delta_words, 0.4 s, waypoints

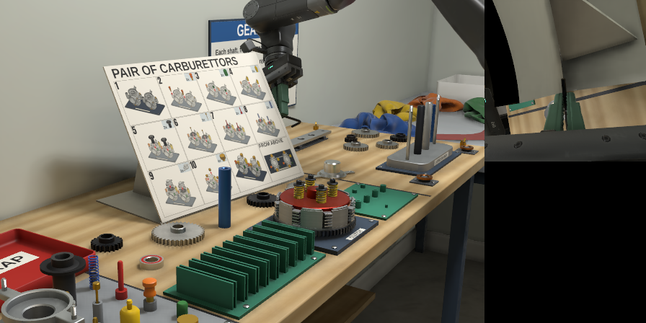R 92 263 1441, 5 81 -59, -62 49 62, 5. Base. Camera 394, 0 26 97, 100 -1 0

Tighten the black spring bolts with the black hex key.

R left 5 up 12 near 104 tipnear 14 cw 6 tipright 5 close 5 B500500500
